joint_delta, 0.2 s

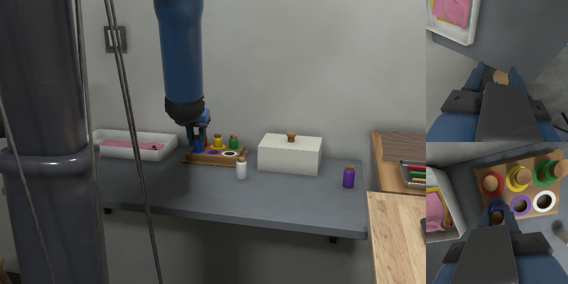R joints -7 13 82 -4 -80 17, 569 -175 866, 26 -4 -97, -17 -99 0, 31. L joints 11 -2 116 4 -103 -100, 452 272 953, 20 -3 -98, -98 -1 -20, 56. Torso joints 775. Base. Camera -855 -387 1360, 94 11 -33, 11 -99 -1

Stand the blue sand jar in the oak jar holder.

R500499492500509501490 B500500500
